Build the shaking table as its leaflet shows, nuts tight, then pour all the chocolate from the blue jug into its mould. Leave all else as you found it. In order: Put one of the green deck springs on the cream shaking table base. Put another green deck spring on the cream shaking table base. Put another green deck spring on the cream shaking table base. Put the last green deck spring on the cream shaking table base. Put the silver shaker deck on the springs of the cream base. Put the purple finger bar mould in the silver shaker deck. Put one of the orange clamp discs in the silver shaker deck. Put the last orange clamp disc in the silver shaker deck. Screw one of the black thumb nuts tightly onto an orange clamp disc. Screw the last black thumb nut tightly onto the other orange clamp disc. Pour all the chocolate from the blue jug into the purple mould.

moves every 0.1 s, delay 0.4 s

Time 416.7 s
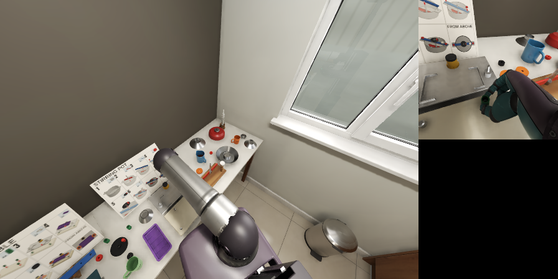C545 R466734353452587490479499598007t515531624i515561625m506546563r490542556l478542551e458615333

Rt500498500i500502500
Rt500496500i500503500
Rt500494500i500506499m500500502r500499502l500499501
Rt500496500i499506499m500498507r500497503l501497503
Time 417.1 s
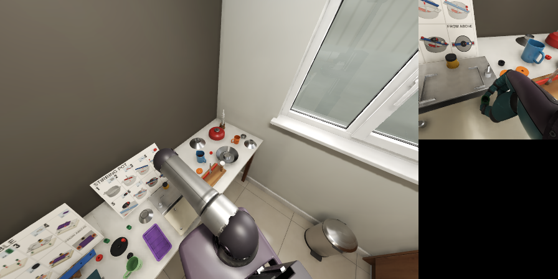C545 R466734353452587490479499598008t515531624i515562626m506546563r490542556l478542551e458615333

Ri500504499m500499505r500499506l500499504
Ri500501500m500499507r500499504l501499503
Rm500500505r500500503l501499506
Rm500500505r500500502
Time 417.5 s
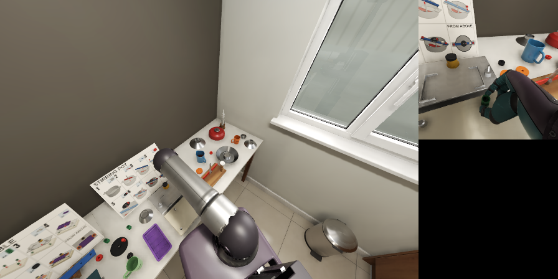C545 R466734353452587490479500598015t515526624i515566625m506545564r490542557l478541551e458615333

Rr500500502
Rr500500502
Rr500500502
Rr500500502
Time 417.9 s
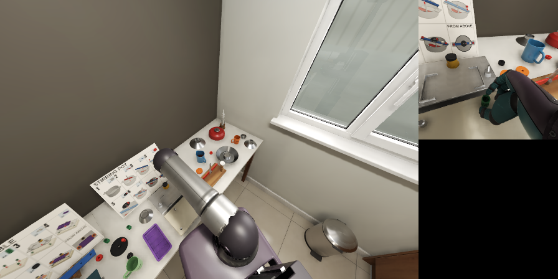C545 R466734353452587490479500598016t515525624i515569625m507544572r490540562l479539557e458615333

R503494500t500498500i500502500
R506484501
R504475499500498500500
R495470496500494500500
R477473489500488500500e490470483
R456479482500480501500e483474474
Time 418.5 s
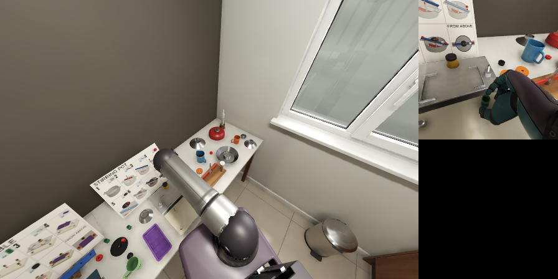C545 R466734353452587490479500598017t515525624i515569625m507544574r490540565l479539559e458615333

R440486476500474501500e479477468
R431489474500471501500e480479466
R429490472500470500500e482480465
R428491472500470500500e485482468
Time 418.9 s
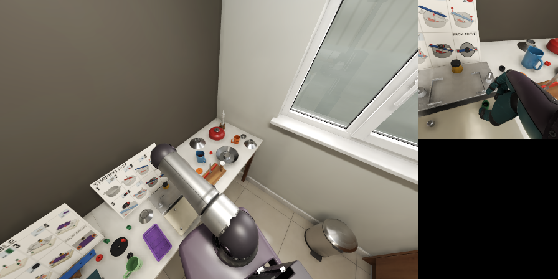C545 R464725352452587487473499596019t515523624i515571625m507544574r490540565l479539559e457606331

R427493471500469500500e487487471
R427496471500469500500e488492474
R427497471500469500500e489500478
R427498471500470501500e489505480
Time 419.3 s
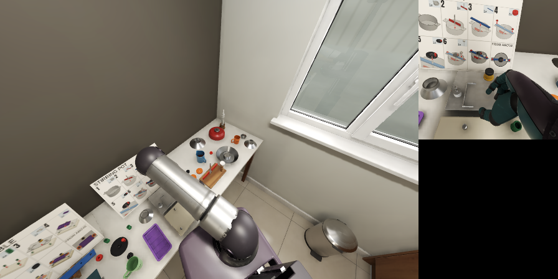C545 R439721342460587471440500580019t515523624i515571625m507544574r490540565l479539559e449597317

R426498471500470501500e488511481
R426499470500470501500e487518482
R431502471500472500500e487525484
R439507471500475500500
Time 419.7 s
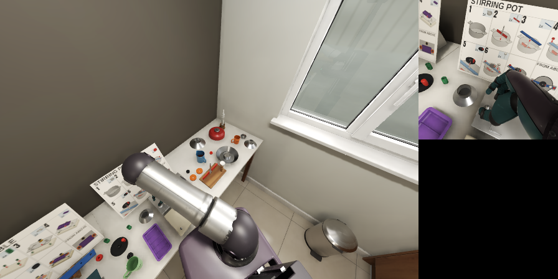C545 R417720333472587459417500556019t515523624i515571625m507544574r490540565l479539559e446595310

R455514475500481500500
R474520480500489500500
R490520487
R498513493500499501500
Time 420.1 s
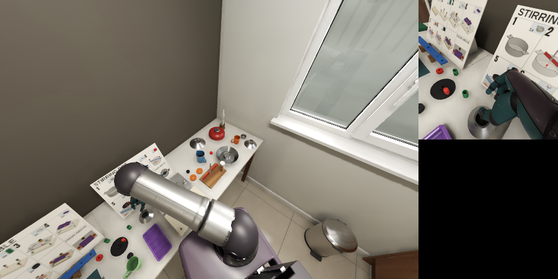C545 R389720321490587451402500519019t515523624i515571625m507544574r490540565l479539559e440603303

R501505497
hold
hold
R501507495
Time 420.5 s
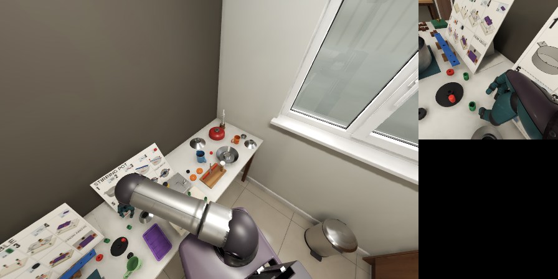C545 R380727315497587450400500506019t515523624i515571625m507544574r490540565l479539559e439612301

R501515490
R501523485
R501525484
R501522486
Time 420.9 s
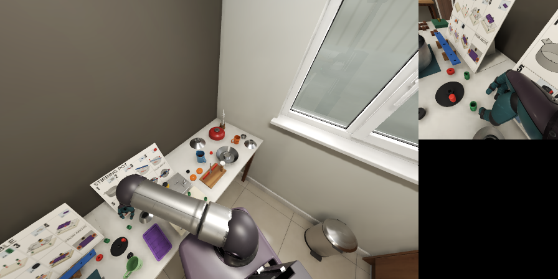C545 R379727314497587450400500506019t515523624i515571625m507544574r490540565l479539559e439612301

R501518488
R501515491
R501513492
R501508494
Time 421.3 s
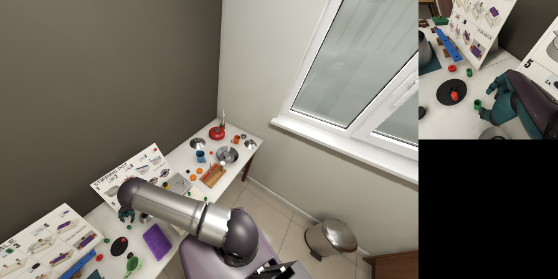C545 R379734310497586450400500506019t515523624i515571625m507544574r490540565l479539559e438617301

hold
hold
hold
Rt501505500i500496500
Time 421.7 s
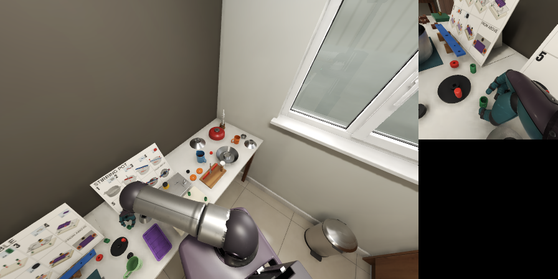C545 R379740307497586450400500506019t515523624i515571625m507544574r490540565l479539559e438622300

hold
Rt500505500i499496500
Rt500504500i500496500
Rt500503500i500496500
Rt500503500i501495500
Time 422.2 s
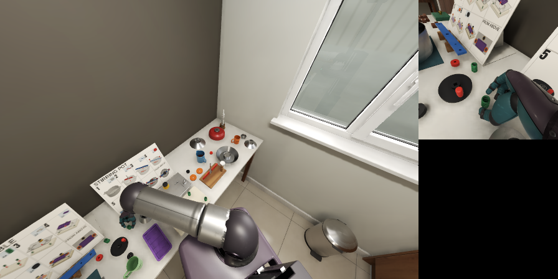C545 R379741306497586450400499506016t515525624i515569625m507544574r490540565l479539559e438623300

Rt500503500i500495500
Rt500501500i499500500
Rt500503499i500496499
Rt500508498i501492498m500500498r500501498l500501498
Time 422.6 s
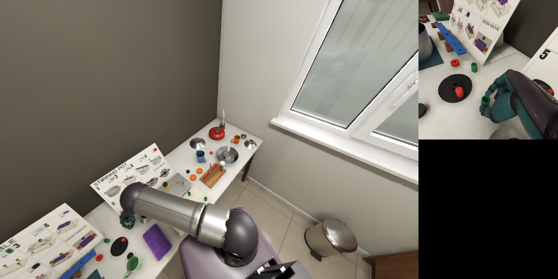C545 R379741306497586450400499506010t515530624i515565625m507544574r490540565l479539559e438623300

R501498500t501511497i502489497m500500497r500500497l501500497
R501489500m500500497l501500497
R501478499t501512497i502489497m500500497r500500497l501500497
R501465499m500500497r500500497
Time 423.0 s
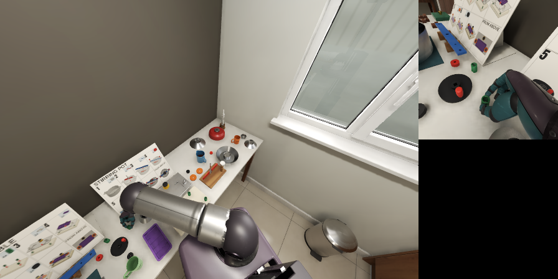C545 R379741306497586450400499506008t515531624i515563626m507544574r490540565l479539559e438623300

R505459501500502499500m500500497l500500498
R523460508500510499500m500500497r499500497l500500498e504453496
R544467516500521500500e508452502
R563479522500529500500t502510497i501488496m500500497r500501497l500501498e510458506
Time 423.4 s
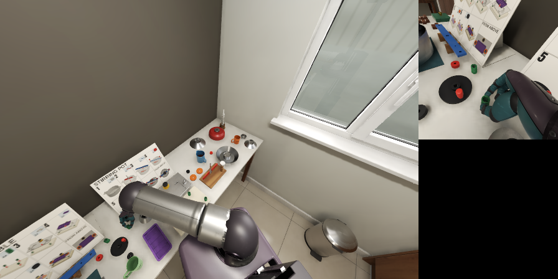C545 R379738306497587450400499506006t515532624i516562625m507544571r491540562l480539556e438620299

R573488525500534500500e510470509
R576495526500535499500m500500497e508483509
R577498526500536499500t502511497r499501499l500501499e506493510
R577500526500536500500e504500512
